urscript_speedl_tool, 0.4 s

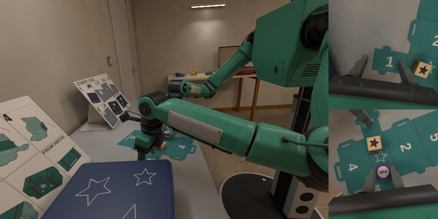R -4 319 593, -27 87 -42, -83 0 55, 33. L -79 330 429, -20 97 14, 40 -5 92, 72. Base. Camera 357, -2 34 94, 100 6 0

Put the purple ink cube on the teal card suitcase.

speedl(in_tool([-0.003, 0.000, 0.004, 0.00, 0.00, 0.00]), a=5) # right
rq_move(208) # right
speedl(in_tool([-0.001, 0.000, 0.003, 0.00, 0.00, 0.00]), a=5) # left
rq_move(88) # left
set_base([0.000, 0.000, 0.000])
